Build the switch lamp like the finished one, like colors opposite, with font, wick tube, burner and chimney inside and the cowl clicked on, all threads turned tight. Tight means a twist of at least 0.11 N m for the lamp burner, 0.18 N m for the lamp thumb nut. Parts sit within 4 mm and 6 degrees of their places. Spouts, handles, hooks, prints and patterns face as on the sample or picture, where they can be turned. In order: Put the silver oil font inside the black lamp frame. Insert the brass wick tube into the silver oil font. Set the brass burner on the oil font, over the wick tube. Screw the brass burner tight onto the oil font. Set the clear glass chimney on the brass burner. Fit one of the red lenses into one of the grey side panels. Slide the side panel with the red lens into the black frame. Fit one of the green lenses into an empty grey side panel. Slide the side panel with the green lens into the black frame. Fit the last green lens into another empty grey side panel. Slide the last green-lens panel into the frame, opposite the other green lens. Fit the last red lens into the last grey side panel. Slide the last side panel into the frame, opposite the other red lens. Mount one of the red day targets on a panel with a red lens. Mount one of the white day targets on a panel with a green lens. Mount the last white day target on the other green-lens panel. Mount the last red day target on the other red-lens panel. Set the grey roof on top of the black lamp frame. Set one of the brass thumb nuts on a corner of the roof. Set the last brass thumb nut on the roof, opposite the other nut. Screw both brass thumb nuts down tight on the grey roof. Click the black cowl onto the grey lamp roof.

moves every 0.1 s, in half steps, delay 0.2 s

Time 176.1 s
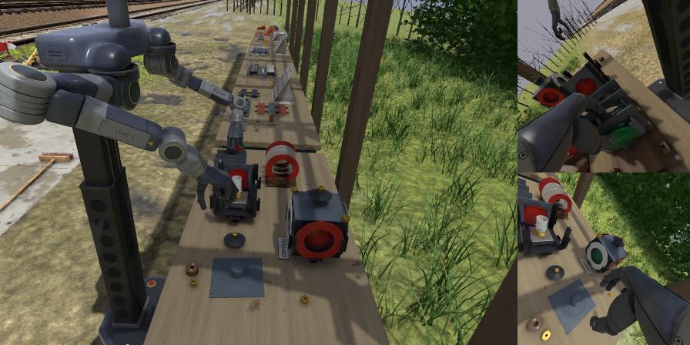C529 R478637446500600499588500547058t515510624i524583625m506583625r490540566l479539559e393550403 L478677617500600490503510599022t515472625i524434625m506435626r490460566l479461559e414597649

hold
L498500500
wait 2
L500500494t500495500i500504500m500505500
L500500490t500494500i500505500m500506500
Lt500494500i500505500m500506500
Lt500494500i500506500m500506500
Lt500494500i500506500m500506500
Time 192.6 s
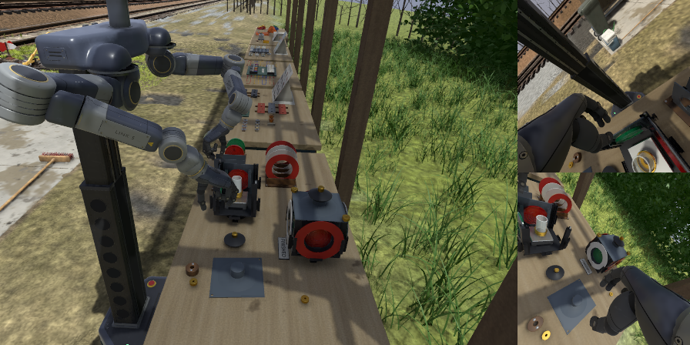C529 R478637446500600499588500547058t515510624i524583625m506583625r490540566l479539559e393550403 L468646542512599497599488499015t515468625i523438625m506438625r490459566l478461559e477576612

Re482544496
hold
hold
hold
hold
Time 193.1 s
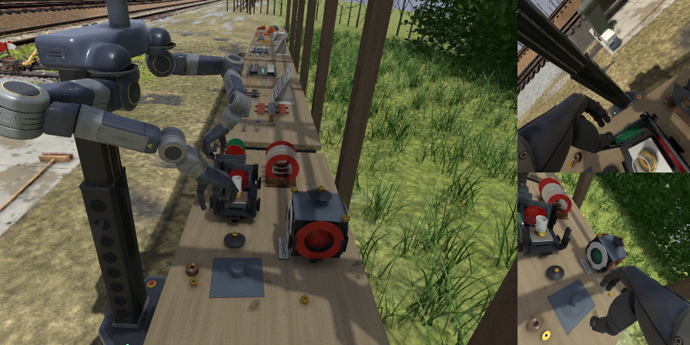C529 R478637446500600500588500547058t515510624i524583625m506583625r490540566l479539559e389557403 L468646542512599498599488499015t515468625i523438625m506438625r490459566l478461559e477576612

B500504500
B500514500
B501527500
B501539499
B501548499
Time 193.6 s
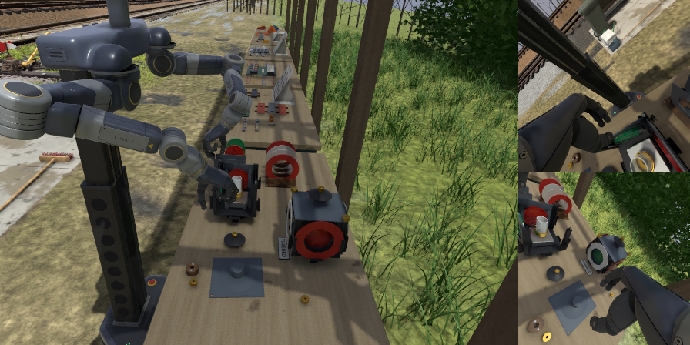C529 R478638448500600500588500547058t515510624i524583625m506583625r490540566l479539559e390557405 L468646544512599498599488499015t515468625i523438625m506438625r490459566l478461559e478577614

B501556500
B502561500
B502562500
B501560499
B501556499
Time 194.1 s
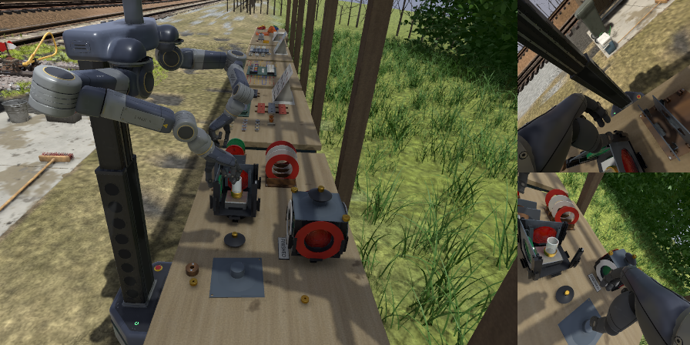C529 R479637480500600499588500547058t515510624i524583625m506583625r490540566l479539559e391557432 L470646575512599497599488499015t515468625i523438625m506438625r490459566l478461559e479576642

B501550499
B501542500
B501532500
B500520500
hold
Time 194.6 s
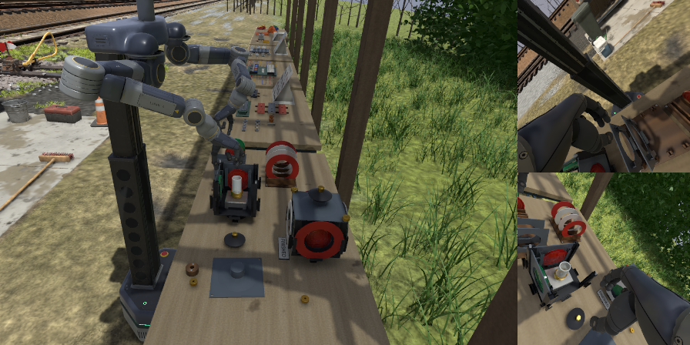C529 R480637507500600499588500547058t515510624i524583625m506583625r490540566l479539559e392557461 L471646603512599497599488498015t515468625i523438625m506438625r490459566l478461559e481577670

hold
hold
hold
hold
hold
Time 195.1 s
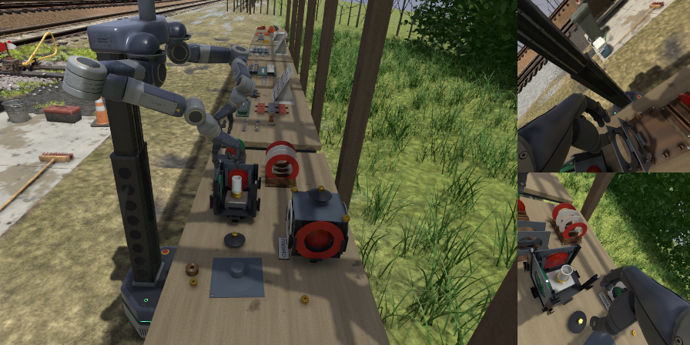C529 R480637508500600500588500547058t515510624i524583625m506583625r490540566l479539559e392557466 L471646604512599498599488498015t515468625i523438625m506438625r490459566l478461559e481577675

hold
hold
hold
hold
Re498506498
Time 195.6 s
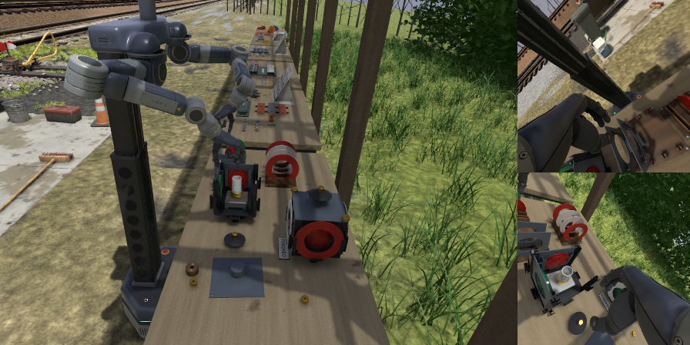C529 R481637510500600499588500547058t515510624i524583625m506583625r490540566l479539559e392557466 L471647605512599497599488498015t515468625i523438625m506438625r490459566l478461559e481577675

Re490540500
Re480572502
Re474588505
Re478586510
Re486588516
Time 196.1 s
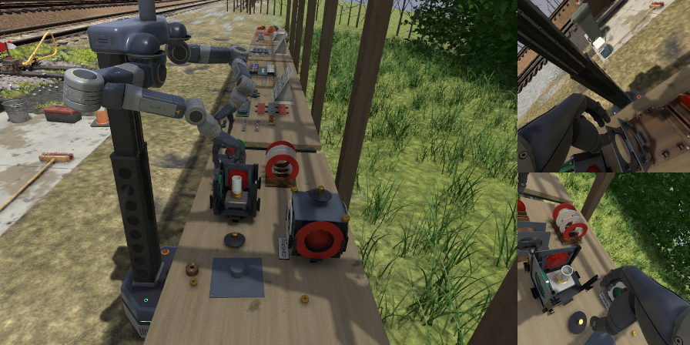C529 R481637509500600499588500547058t515510624i524583625m506583625r490540566l479539559e389565466 L471646605512599497599488498015t515468625i523438625m506438625r490459566l478461559e481577675

Re492588520
Re495590526
Re499590530
Re505586534
Re513584540
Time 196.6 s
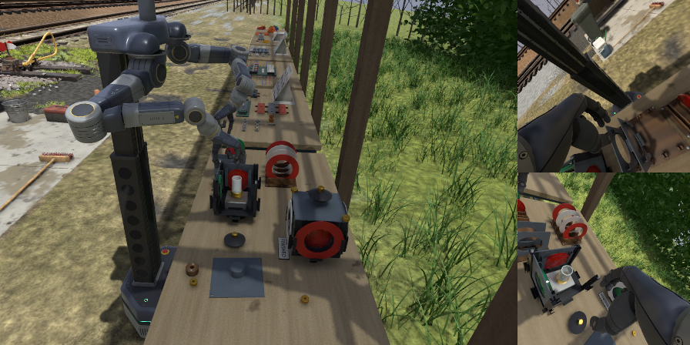C529 R480637509500600500588500547058t515510624i524583625m506583625r490540566l479539559e385589471 L471646605512599497599488498015t515468625i523438625m506438625r490459566l478461559e481577675

Re515580542
Re519576546
Re525572549
Re529566551
Re533562553
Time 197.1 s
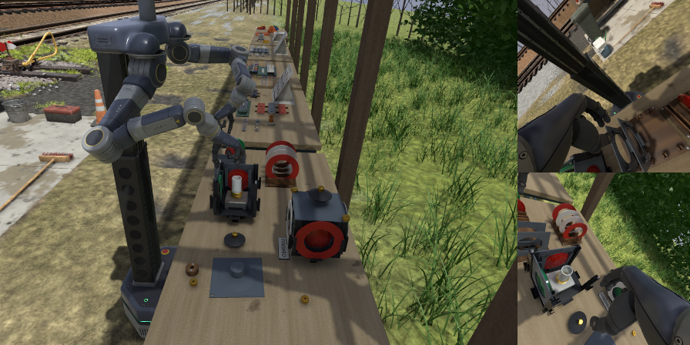C529 R480637509500600500588500547058t515510624i524583625m506583625r490540566l479539559e387612483 L471646605512599497599488498015t515468625i523438625m506438625r490459566l478461559e481577675

Re535556555
Re537550553
R498498502e539542551
Re539538551
Re539532549
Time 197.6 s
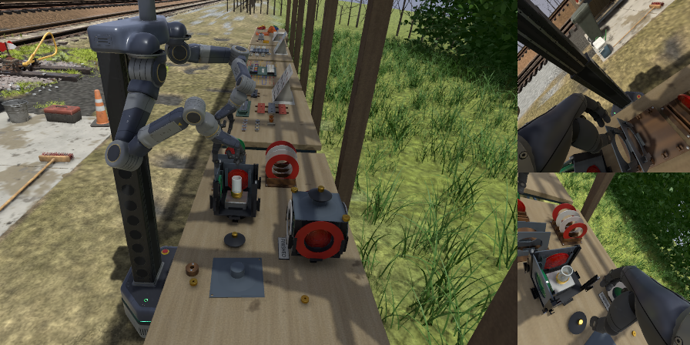C529 R480637509500600500588500547058t515510624i524583625m506583625r490540566l479539559e395629498 L471647605512599497599488498015t515468625i523438625m506438625r490459566l478461559e481577675

Re537526545
Re533520539 L498500502t500502500i500498500m500498500
R492498484 L498504514500494500500t500506500i500494500m500493500
R485498460 L499508528498484502500
R475498435 L501512540498476502500
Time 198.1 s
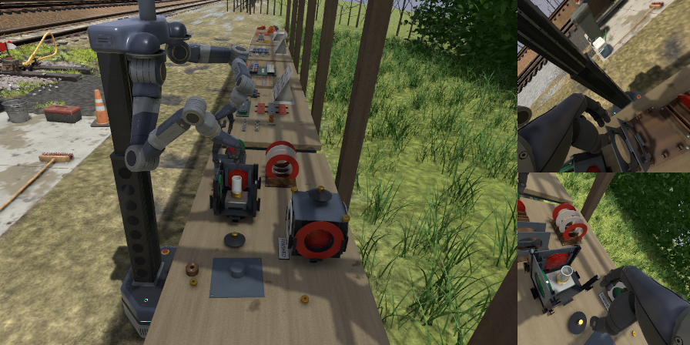C529 R480637509500600500588500547058t515510624i524583625m506583625r490540566l479539559e405637511 L471647605512599497599488499017t515469625i523437625m506437625r490459566l478461559e481576675

R470498419 L503516550498470502500
R468498407 L505520556498466502500e453506567
R468500401 L505520560498464504500e449504563
R468500401 L505520560498464504500e445506559
R468498401 L505520560498464504500
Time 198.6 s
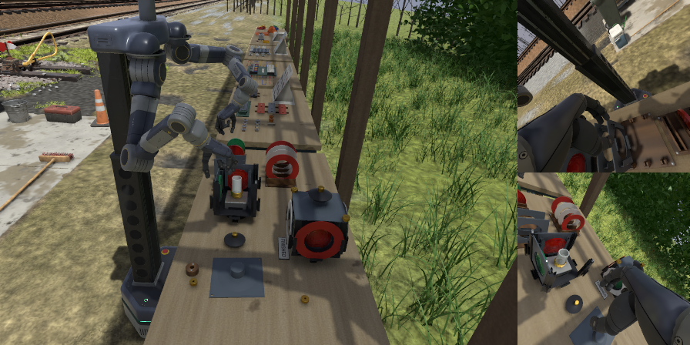C529 R474637488500600500588500547058t515510624i524583625m506583625r490540566l479539559e403634505 L472651618510599498596490525027t515474625i523432625m506432625r490459566l478461559e472579689

R466498401 L505520562498464502500
R466498401 L505520562498464502500
R468498405 L505520560498464504500e437506541
R470498411 L505520560498464504500e439504535
R475500429 L507520560498462502500e437506531
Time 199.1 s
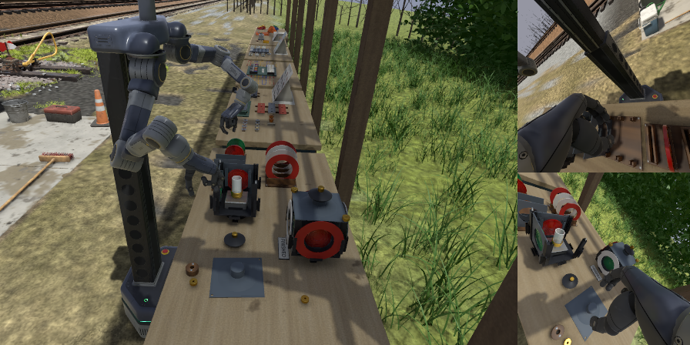C529 R465637461500600500588500547058t515510624i524583625m506583625r490540566l479539559e400626493 L474657634507600499582495556027t515474625i523432625m506432625r490459566l478461559e455582705

R483500452500500500500 L507522562498462502500e437508527
R491498474 L507522562498464504500e444508521
L505520562498464504500e444510517
L505520562498464504500e446512513
L505520562498464502500e448508511
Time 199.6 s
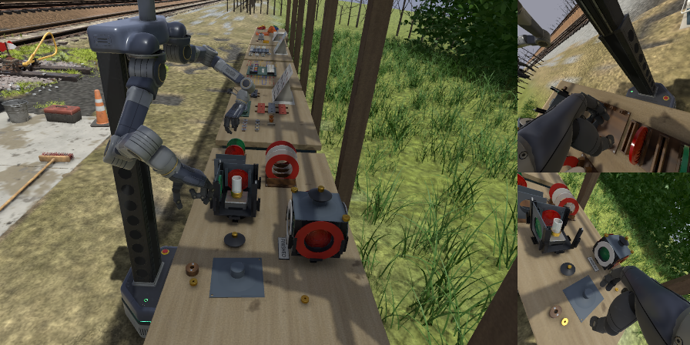C529 R461637446500600500588500547058t515510624i524583625m506583625r490540566l479539559e399619485 L476663651504600499558499582027t515474625i523432625m506432625r490459566l478461559e438583713

L505520562498464502500e454508507
L507522560498464502500e456510505
L507522560498464504500
L505522560498464504500
L505530554498468502500
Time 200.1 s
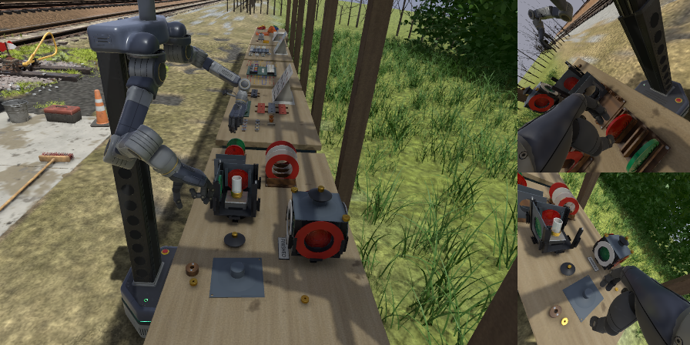C529 R461637447500600500588500547058t515510624i524583625m506583625r490540566l479539559e399619485 L478669667502600497527502596027t515474625i523432625m506432625r490459566l478461559e424586715

L503540544498472502500
L501546528500482502500e496524492
L500544512e508520492
L498530502e508514494
hold
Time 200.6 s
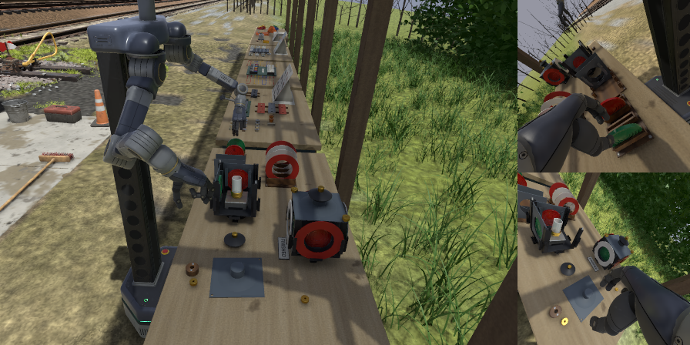C529 R461637447500600500588500547058t515510624i524583625m506583625r490540566l479539559e399619485 L479679679500600496502504600027t515474625i523432625m506432625r490459566l478461559e417592714

L498500500
hold
hold
hold
L498510500t500493500i500505500m500504500
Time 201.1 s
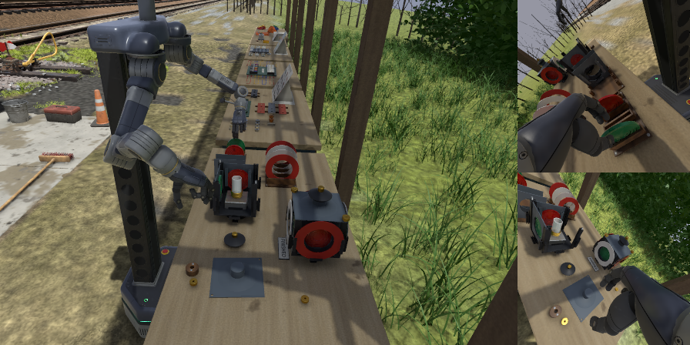C529 R461637447500600500588500547058t515510624i524583625m506583625r490540566l479539559e399619485 L479681679500600496503504600027t515474625i523432625m506432625r490459566l478461559e418594713

L498522500
L500530500t500493500i500505500m500504500
L500530500t500494500i500505500m500505500
L498522500t500495500i500505500
L498512500t500495500i500505500m500505500
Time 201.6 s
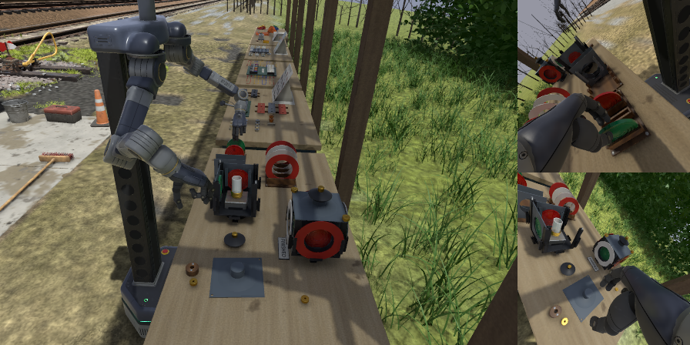C529 R461637447500600500588500547058t515510624i524583625m506583625r490540566l479539559e399619485 L480686679500600496503504600016t515467625i523437625m506436625r490459566l478461559e419597712

Lt500494500i500505500m500505500
L498500500t500494500i500505500m500505500
Lt500499499i500501499m500505500
Lt501485494i499507497m500505497r500500499
Lt505462480i496518492m499515491r500500497l501500498
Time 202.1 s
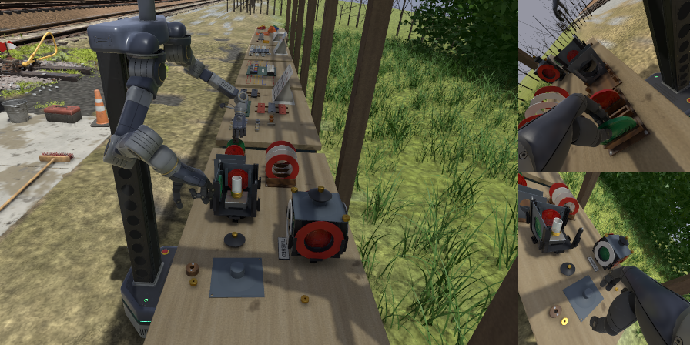C529 R461637447500600500588500547058t515510624i524583625m506583625r490540566l479539559e399619485 L480689678500600496503504600005t515462626i524443626m506442626r490459566l478461559e420599711

Lt509446462i494527486m498524484
Lt511445455i493531482m497527481r500500497l501499497
Lt511446456r500500497
L498490500l500500498
L498480500r500500497l500500498e496482508
